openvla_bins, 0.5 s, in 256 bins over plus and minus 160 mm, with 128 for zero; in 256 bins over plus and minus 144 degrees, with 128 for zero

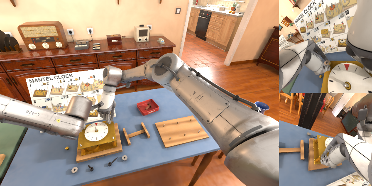R -151 137 705, -1 81 59, -26 57 -78, 9, tips 15 32 134, 17 65 135, 7 48 68, -11 47 60. L -290 159 675, -3 78 62, 75 44 -50, 8, tips 16 -33 134, 17 -67 135, 7 -48 68, -12 -47 60. Base. Camera 639, 0 -79 -61

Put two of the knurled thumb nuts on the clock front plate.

127 127 128 128 171 161 0 128 128 127 128 128 128 128 128 128 128 128 128 129 128 129 128 171 161 0 128 128 128 128 128 128 128 128 128 128 128 128 128 128 128
